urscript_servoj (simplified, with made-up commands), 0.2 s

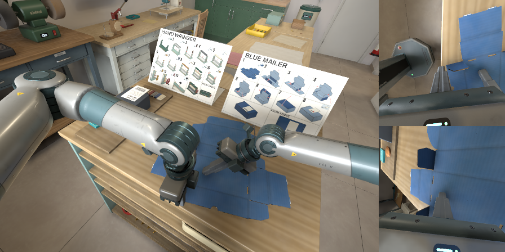R joints 84 36 -100 109 -89 46 -110, 559 -12 16, 2 56 -83, -1 -83 -56, 0. L joints 85 26 -94 129 -98 85 7, 422 48 39, 0 -5 -100, 99 -12 1, 0. Torso joints 711. Base. Camera 188 2 576, 71 12 -69, 22 -97 6
right: servoj([1.4622, 0.6268, -1.7445, 1.8990, -1.5446, 0.8023, -1.9212])
right: rq_move(255)
left: servoj([1.4906, 0.4477, -1.6341, 2.2560, -1.7052, 1.4916, 0.1246])
left: rq_move(255)
set_torso([0.711])
set_base([0.000, 0.000, 0.0000])

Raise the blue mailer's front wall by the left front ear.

right: servoj([1.4517, 0.6155, -1.7570, 1.8870, -1.5608, 0.8025, -1.9146])
right: rq_move(254)
left: servoj([1.5089, 0.4178, -1.6531, 2.2335, -1.6860, 1.5259, 0.2292])
left: rq_move(254)
set_torso([0.710])
set_base([0.000, 0.000, 0.0002])
